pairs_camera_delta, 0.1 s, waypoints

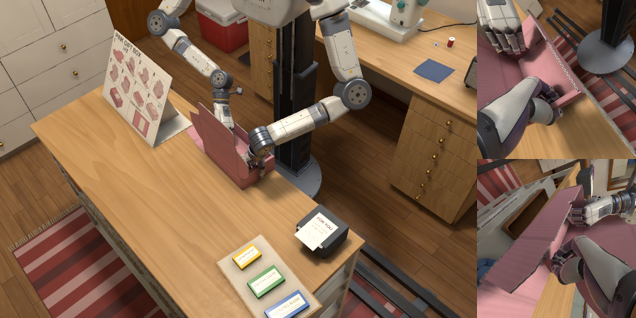R -83 -74 1652, -47 76 46, 57 65 -50, 0, tips 17 45 120, 21 57 124, 5 57 124, -13 56 122, -28 57 109. L 72 56 1556, 26 79 55, 58 33 -75, 5, tips 16 -37 124, 20 -55 123, 4 -58 123, -12 -57 121, -27 -57 109. Base. Camera 2092, -7 -64 -77

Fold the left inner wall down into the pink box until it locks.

R: position x=-2 y=+6 z=+5 rotation rx=+0.2 ry=-0.3 rz=+0.4 thumb thumb_x=+2 thumb_y=+20 thumb_z=-10 index index_x=-1 index_y=-15 index_z=-6 middle middle_x=+0 middle_y=-6 middle_z=-3 ring ring_x=+1 ring_y=-3 ring_z=-1 little little_x=+0 little_y=+0 little_z=+0 | L: position x=+4 y=+9 z=+9 rotation rx=+0.1 ry=+0.8 rz=-1.1 grip=-5 thumb thumb_x=+4 thumb_y=-34 thumb_z=-16 index index_x=+0 index_y=+11 index_z=-5 middle middle_x=+0 middle_y=+5 middle_z=-2 ring ring_x=+0 ring_y=+3 ring_z=-1 little little_x=+0 little_y=+0 little_z=+0 | base forward=+0 left=+0 turn_left=+0.0
